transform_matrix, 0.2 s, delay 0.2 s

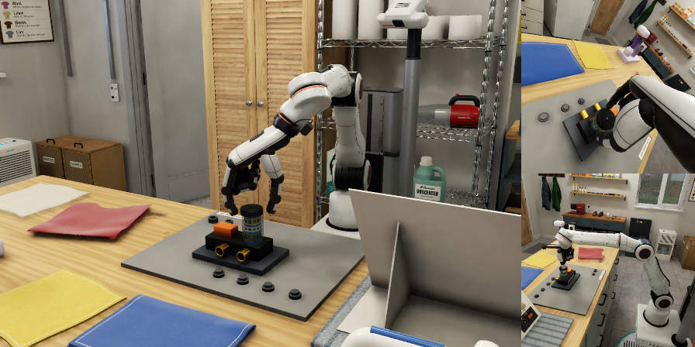R 719 -12 149, 0 0 -100, 48 -88 0, 41, tips 17 24 176, 22 110 178, 9 62 94, -14 60 82, -31 58 75. Base. Camera 1719 571 578, -84 -47 -29, -48 88 -2
matrix: 0.879 0.477 0.005 0.719 0.477 -0.879 0.003 -0.012 0.006 0.000 -1.000 0.149; gripper: 0.041; thumb: 0.017 0.024 0.176; index: 0.022 0.110 0.178; middle: 0.009 0.062 0.094; ring: -0.014 0.060 0.082; little: -0.031 0.058 0.075
base: 0.000 0.000 0.000

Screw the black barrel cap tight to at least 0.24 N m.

matrix: 0.879 0.476 0.004 0.719 0.476 -0.879 0.002 -0.012 0.005 0.000 -1.000 0.149; gripper: 0.053; thumb: 0.022 0.016 0.176; index: 0.021 0.117 0.178; middle: 0.009 0.061 0.104; ring: -0.014 0.058 0.092; little: -0.030 0.056 0.082
